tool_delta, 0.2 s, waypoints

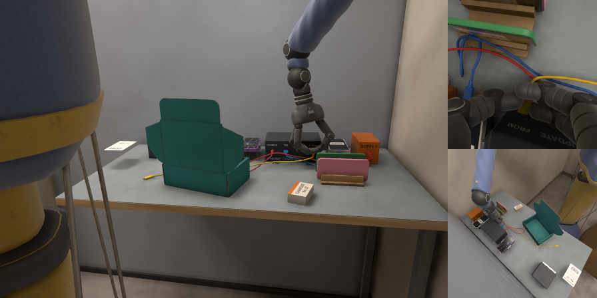R 301 349 984, 21 97 -15, -97 22 9, 0, tips 0 -11 160, 15 1 158, -15 20 161. Base. Camera 400, -1 31 95, 100 5 0

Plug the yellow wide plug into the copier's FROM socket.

R504501499501499494501t500516489i500493495m500482490 B500500500
